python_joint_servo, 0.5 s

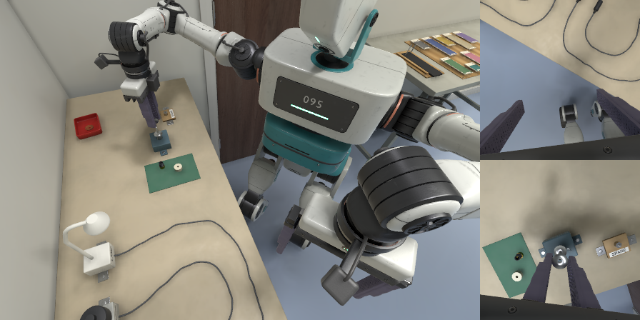R joints 54 100 -35 122 -74 103 -85, 294 -432 114, 0 0 -100, -93 -38 0, 27. L joints 121 29 -98 80 -64 102 -128, 485 151 215, 0 0 -100, 0 -100 0, 128. Torso joints 257. Base. Camera 658 76 654, -54 -29 -79, -51 86 4
right.servo_j([0.941, 1.747, -0.608, 2.137, -1.296, 1.794, -1.487])
right.gripper.move(0.027)
left.servo_j([2.115, 0.498, -1.710, 1.400, -1.120, 1.774, -2.227])
left.gripper.move(0.128)
torso.move(0.257)
base.move(0.000, 0.000, 0.000)

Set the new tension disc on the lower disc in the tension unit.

right.servo_j([0.927, 1.764, -0.644, 2.151, -1.310, 1.745, -1.495])
right.gripper.move(0.001)
